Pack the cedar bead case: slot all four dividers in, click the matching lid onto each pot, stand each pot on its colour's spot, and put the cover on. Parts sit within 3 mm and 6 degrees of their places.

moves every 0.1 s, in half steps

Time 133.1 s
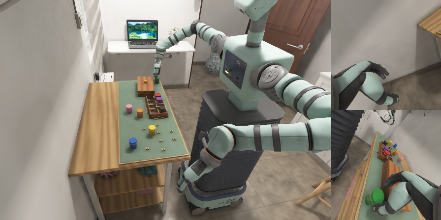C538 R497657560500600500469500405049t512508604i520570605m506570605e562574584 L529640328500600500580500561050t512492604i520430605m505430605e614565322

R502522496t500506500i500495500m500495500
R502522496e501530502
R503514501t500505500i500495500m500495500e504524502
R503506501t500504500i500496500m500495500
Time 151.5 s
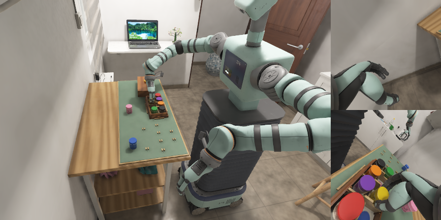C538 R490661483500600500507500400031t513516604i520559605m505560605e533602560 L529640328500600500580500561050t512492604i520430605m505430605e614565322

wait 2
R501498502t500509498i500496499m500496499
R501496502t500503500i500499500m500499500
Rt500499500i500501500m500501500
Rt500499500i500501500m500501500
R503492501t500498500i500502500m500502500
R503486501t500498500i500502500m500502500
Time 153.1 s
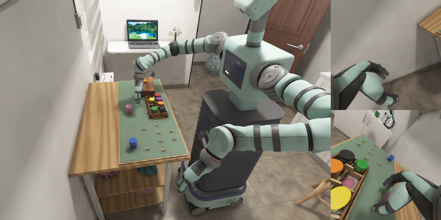C538 R470655471501600500484500401049t513508605i520570605m505570605e523601545 L529640328500600500580500561050t512492604i520430605m505430605e614565322

R431504460501526502500
R447508468501520502500
R472504483499512503500
hold
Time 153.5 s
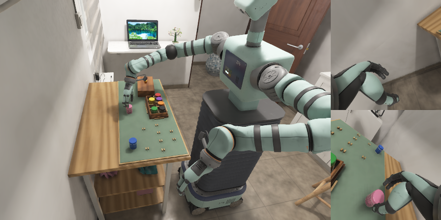C538 R458656464501600500469500405049t513508605i520570605m505570605e518602533 L529640327500600500580500561050t512492604i520430605m505430605e614565322

R501498502
hold
R502500503t500503500i500497500m500497500
R501512502501500502500t500505500i500495500m500495500
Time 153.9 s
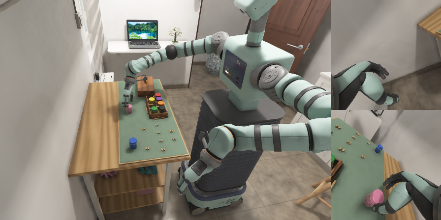C538 R458656464500600500469500405048t513509605i520570605m505570605e518602534 L529640328500600500580500561050t512492604i520430605m505430605e614565322

R498524501t500505500m500495500
R498522501t500505500i500495500m500495500
R501514502t500504500i500495500m500495500
R504506502t500504500i500495500m500495500
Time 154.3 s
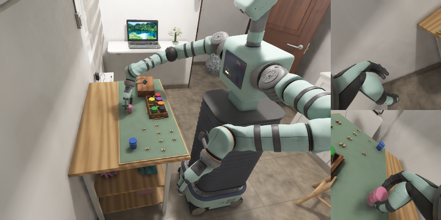C538 R458661464500600500469500405036t513514605i520564606m505563605e518605532 L529640328500600500580500561050t512492604i520430605m505430605e614565322

Rt500504500i500494500m500495500
Rt500499500i500494500m500497500
Rt500503499i500498499m500499499
Rt501509499i499498499m500497499
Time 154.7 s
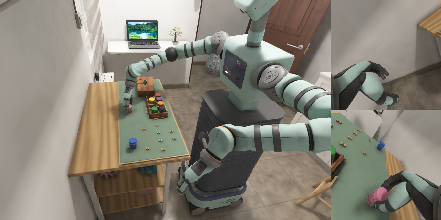C538 R458662464500600500469500405033t513514605i520559606m505560605e519605532 L529640328500600500580500561050t512492604i520430605m505430605e614565322

Rt501514498i499497499m500496499
Rt501512498i499496499m500496499
R504486502500502500500t501511498i500493499m500494498e497488502
R507466503500510500500
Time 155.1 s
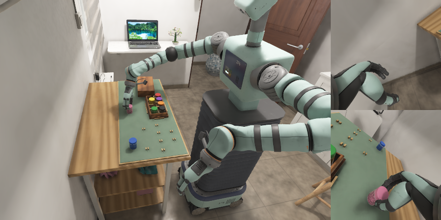C538 R458661464500600501469500405031t513517604i520561605m505560605e518604533 L529640328500600500580500560050t512492604i520430605m505430605e614565322

R521450505498518501500
R547446512498526501500
R570454518500530500500
R584472520499532498500
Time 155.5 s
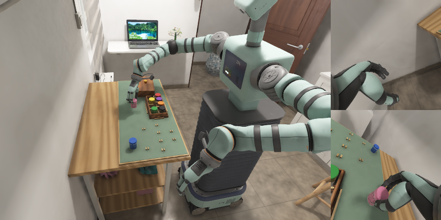C538 R467651466499600501452500412031t513517604i521560605m505560605e521595545 L529640328500600500580500560050t512492604i520430605m505430605e614565322

R591486520499532498500
R591494520499532498500
R584498518499530498500
R572498517499526498500
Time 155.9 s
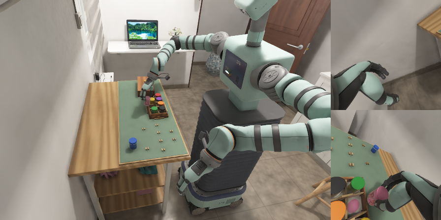C538 R486650470499600500432499427031t513517604i521560605m505560605e527594556 L529640328500600500580500561050t512492604i520430605m505430605e614565322

R552498513501520497500
R526498506
hold
hold
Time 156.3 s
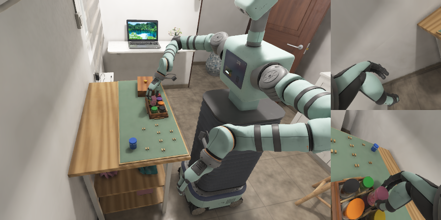C538 R493650471500600500426500433031t513517604i521560605m505560605e529594558 L529640328500600500580500561050t512492604i520430605m505430605e614565322

hold
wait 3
R503498501
hold
hold
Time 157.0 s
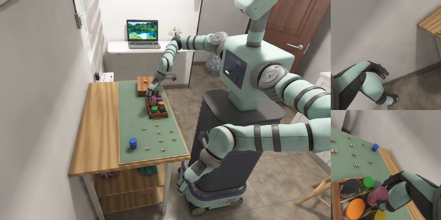C538 R493650471500600500426500433031t513517604i521560605m505560605e529594558 L529640328500600500580500561050t512492604i520430605m505430605e614565322

R501504502497500499500
R499512503
R499522503
R501530502
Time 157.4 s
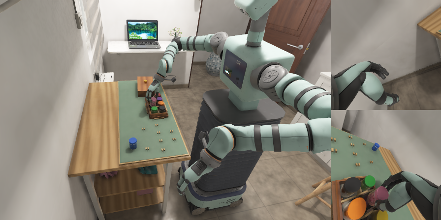C538 R493653471500600499426500433031t513517604i521560605m505560605e529597558 L529640328500600500580500561050t512492604i520430605m505430605e614565322

R502532503
R501530502
R501522502
R503512501
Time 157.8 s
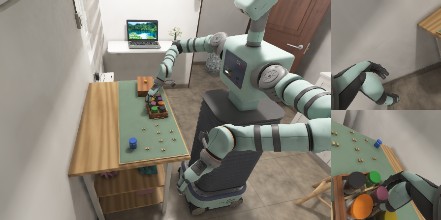C538 R493660471500600499426500433031t513517604i521560605m505560605e530601557 L529640328500600500580500561050t512492604i520430605m505430605e614565322

R503504501
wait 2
R501498502t501509498i499495499m500496499
Rt500503500i500498500m500499500
R501496502t500499500i500501500m500501500
Rt500499500i500501500m500501500
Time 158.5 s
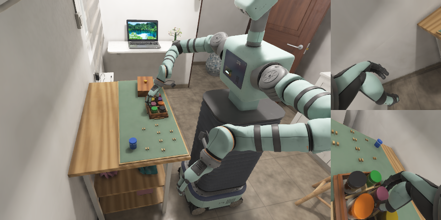C538 R493660471500600499426500433033t513515605i521561606m505561605e530601557 L529640328500600500580500561050t512492604i520430605m505430605e614565322

R501492502t500498500i500502500m500502500
R501488502t500498500i500503500m500503500
R501478502t500495500i500507500m500506500
R501470494t500493500i500508500m500508500
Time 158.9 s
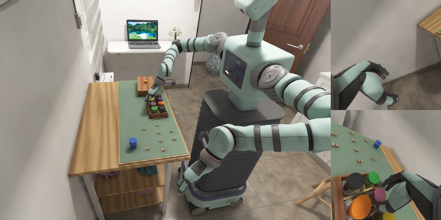C538 R493657471500600499426499433042t513511605i521566606m505565605e530600558 L529640328500600500580500561050t512492604i520430605m505430605e614565322

R495466467t500495500i499506500
R485468435t500498500
R479476408
R475484396
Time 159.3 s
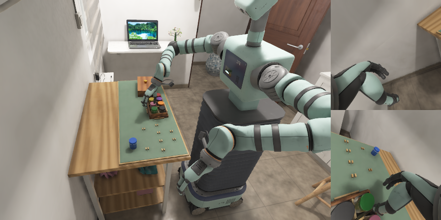C538 R488652455501600499426500433049t513508605i520570606m505570605e523600547 L529640328500600500580500561050t512492604i520430605m505430605e614565322

R476488393
R477492395
R477494395
R475496396
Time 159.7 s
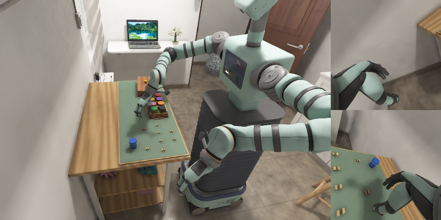C538 R482651431501600500426501433049t513508605i520570606m505570605e516602523 L529640328500600500580500561050t512492604i520430605m505430605e614565322

R475498396
R476500393499500503500
R476504393
R476508398
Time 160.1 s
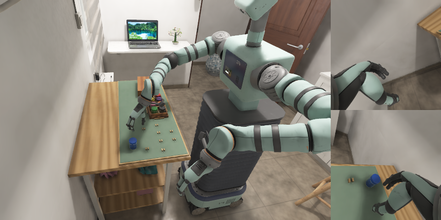C538 R476652408501600500426501433049t513508605i520570606m505570605e516602497 L529640327500600500580500561050t512492604i520430605m505430605e614565322

R480516414
R485522435
R492514467
hold
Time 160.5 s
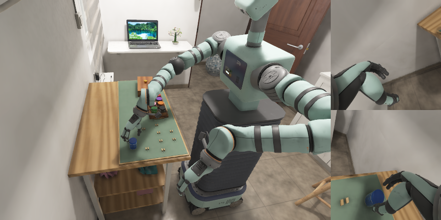C538 R474656395501600500426501433049t513508605i520570606m505570605e523601478 L529640327500600500580500561050t512492604i520430605m505430605e614565322

hold
R501496504
R502498503t500503500i500498500m500497500
R501510502t500505500i500496500m500495500
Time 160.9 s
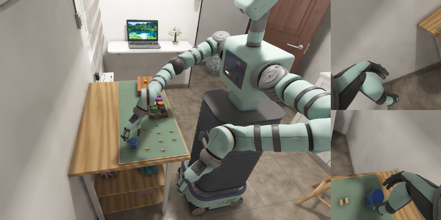C538 R473657396500600500426500433047t513509605i520570606m505569605e523601478 L529640328500600500580500560050t512492604i520430605m505430605e614565322

R499522503t500505500i500496500
R499522506t500505500i500495500m500495500
R502516506t500504500i500495500m500495500
Rt500504500i500494500m500495500
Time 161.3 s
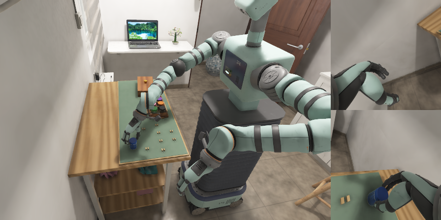C538 R473662396500600500426500433035t513515605i520564606m505562605e525603476 L529640328500600500580500561050t512492604i520430605m505430605e614565322

R502498503t500504500i500494500m500495500
Rt500504500i500494500m500495500
Rt500502500i500498500m500499500
Rt500507499i500497499m500498499
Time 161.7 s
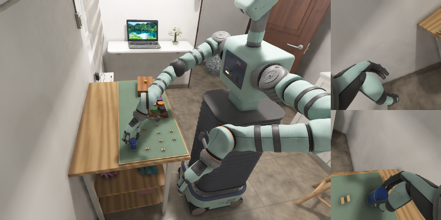C538 R473662396500600500426500433032t513515605i520560606m505560606e525603476 L529640327500600500580500561050t512492604i520430605m505430605e614565322

Rt500511497i499496498m500497498
R503496505t501512497i499495498m500495498
Rt501512498i499493499m500494499
hold
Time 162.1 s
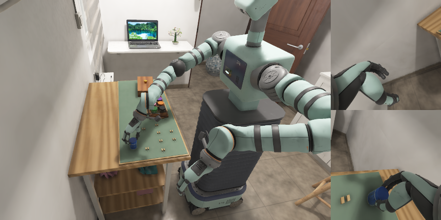C538 R473662396500600500426500433030t513517604i520560605m505560605e525603476 L529640328500600500580500560050t512492604i520430605m505430605e614565322

Rm500494498
Rm500494498
hold
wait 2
R503494505
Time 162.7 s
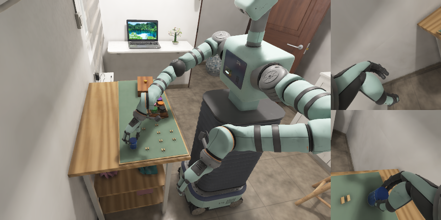C538 R473662396500600500426500433030t513516605i520560606m505559605e525603476 L529640328500600500580500561050t512492604i520430605m505430605e614565322

R503474508
R503450512e480476521
R505432533500498500500e465472548
R509424556
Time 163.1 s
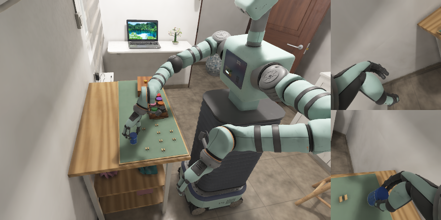C538 R473653399499600500426499433030t513516605i520559606m505559605e520599483 L529640327500600501580500561050t512492604i520430605m505430605e614565322

R513434576500496500500
R514450592
R515464601501496497500
R516474602501496497500
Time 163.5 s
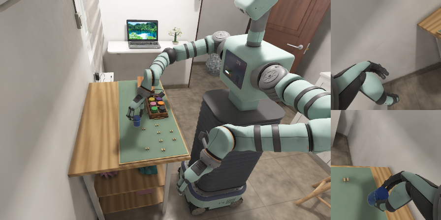C538 R476642418499600499428499431030t513516605i520559606m505559605e514597506 L529640328500600501580500560050t512492604i520430605m505430605e614565322

R516486602502496499500
R518492604
R516494605501496497500
R514496606e519486599
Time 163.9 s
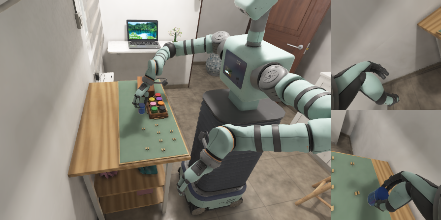C538 R480640440499600499430499429030t513516605i520559606m505559605e515597529 L529640328500600501580500560050t512492604i520430605m505430605e614565322

R516498605501496497500
R516498605502496499500
R516498605502496499500
R516498605
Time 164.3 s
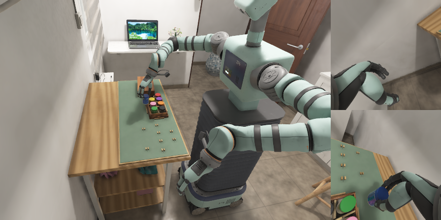C538 R483640463499600499432499427030t513516605i520559606m505559605e523593550 L529640328500600501580500560050t512492604i520430605m505430605e614565322

R516498605501498497500
R516500605501496497500
R515506604502496499500
R515514596502496499500
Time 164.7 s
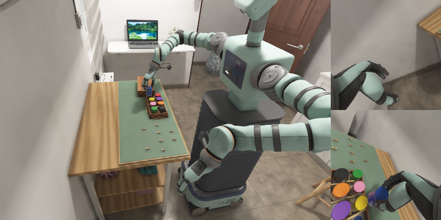C538 R487640485499600500433499425030t513516605i520559606m505559605e536586568 L529640328500600500580500560050t512492604i520430605m505430605e614565322

R511532570
R506550537500498500500
R501540516
R501514504
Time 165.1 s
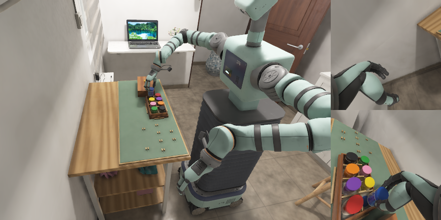C538 R488649495499600500435499424030t513516605i520559606m505559605e542587573 L529640328500600500580500561050t512492604i520430605m505430605e614565322

hold
hold
hold
hold
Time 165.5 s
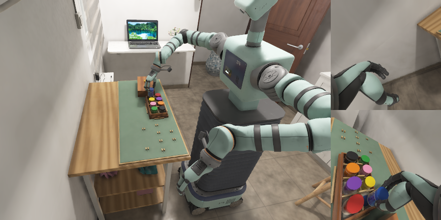C538 R488649495500600500435500424030t513516605i520559606m505559605e542587573 L529640328500600500580500560050t512492604i520430605m505430605e614565322

R502498499
R501498497
hold
hold
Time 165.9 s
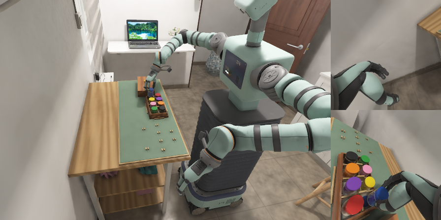C538 R488650495500600500435500424030t513516605i520559606m505559605e542587573 L529640328500600500580500561050t512492604i520430605m505430605e614565322

R502504499497500499500
R502512499
R503524501
R501532502
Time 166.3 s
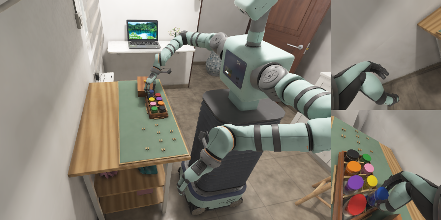C538 R488654494500600499435499424030t513516605i520559606m505559605e541589572 L529640328500600500580500561050t512492604i520430605m505430605e614565322

R503532501
R503528501
R501520502
R503512501
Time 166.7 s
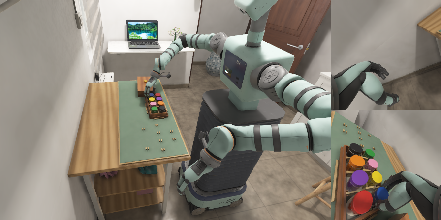C538 R488660494500600499435499424030t513516605i520559606m505559605e541593571 L529640328500600500580500561050t512492604i520430605m505430605e614565322

R503504501
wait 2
Rt501506499i500497499m500497499
R501496502t500499500i500499500m500499500
Ri500501500m500501500
Rt500499500i500502500m500502500
R501492502t500499500i500503500m500503500
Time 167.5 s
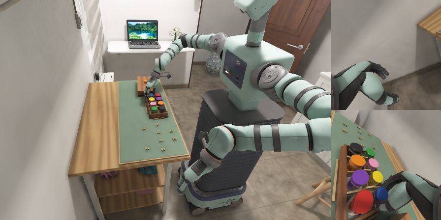C538 R488660494500600499435499424034t513514605i520561606m505561605e541594571 L529640328500600500580500561050t512492604i520430605m505430605e614565322

R501486502t500498500i500503500m500503500
R503478501t500492500i500509500m500508500
R501472504499502498500t500494500m500508500
R492470534499512498500
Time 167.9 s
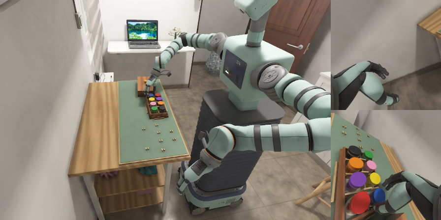C538 R488656495500600499434499425047t513509605i520569606m505568605e542591572 L529640328500600500580500561050t512492604i520430605m505430605e614565322

R481472568500524500500
R475482592501530502500
R472490604503532501500
R470496605502534499500
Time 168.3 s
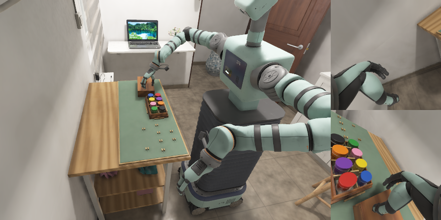C538 R482653514500600499420500440050t513508605i520571606m505570605e549583578 L529640328500600500580500560050t512492604i520430605m505430605e614565322

R470498602500534500500
R474498590501530502500
R480496574503524501500
R490496543502514499500
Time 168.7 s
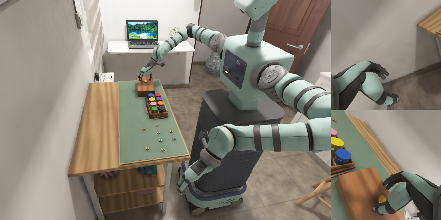C538 R476653533500600499409500460050t513508605i520571606m505570605e553578580 L529640328500600500580500561050t512492604i520430605m505430605e614565322

R497498514
hold
R502498499501500502500
hold
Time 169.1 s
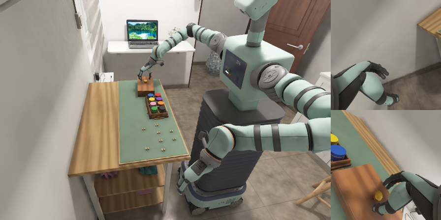C538 R476653535500600500408500462050t513508605i520571606m505570605e554578581 L529640328500600500580500561050t512492604i520430605m505430605e614565322

R503496501
R503498501t500503500i500498500m500497500
R503512498t500505500i500496500m500495500
R505524497500502500500t500505500i500496500
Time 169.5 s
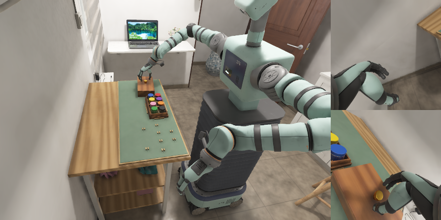C538 R476654535500600500408500462046t513510605i520569606m505568605e553579581 L529640328500600500580500560050t512492604i520430605m505430605e614565322

R504522499t500505500i500495500m500495500
R503514501t500504500i500495500m500495500
R503506501t500504500i500494500m500495500
Rt500504500i500494500m500495500
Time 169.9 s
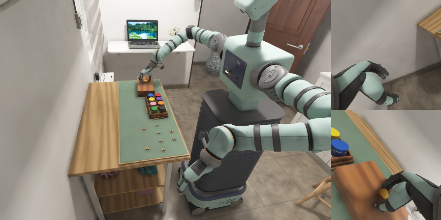C538 R476658535500600500407500463034t513515605i520563606m505562605e553581580 L529640328500600500580500561050t512492604i520430605m505430605e614565322

Rt500504500i500494500m500495500
Rt500505500i500494500m500495500
Rt500505500i500493500m500495500
Rt500505500i500493500m500495500
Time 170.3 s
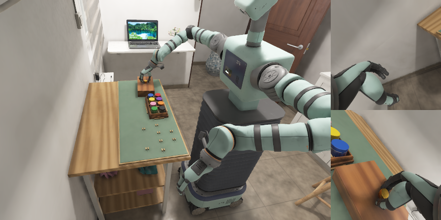C538 R476658535500600500407500463022t513520605i520555606m505556605e553581580 L529640328500600500580500561050t512492604i520430605m505430605e614565322

Rt500505500i500493500m500495500
Rt500505500i500497500m500495500
Rt500501500i499499499m500495500
Rt500504499i499495499m500499499
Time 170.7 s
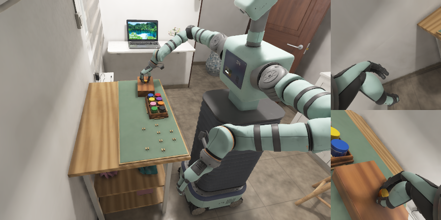C538 R476658535500600500407500463015t513523605i521551606m505551606e553581580 L529640328500600500580500561050t512492604i520430605m505430605e614565322

Rt500508498i499493498m500498498
R502488499t500512497i499492498m500497498
R502464499
R505440489500498500500t501511497m500496498
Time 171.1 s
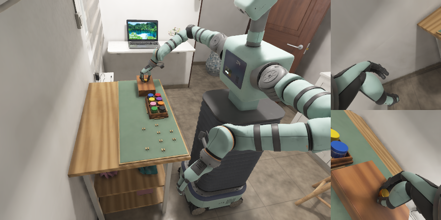C538 R476655535500600500407500463013t512525605i521550606m505551605e554579581 L529640328500600500580500561050t512492604i520430605m505430605e614565322

R514422471500496500500t502510497m500495498
R521422452
R528442430500498500500
R534466414500496500500
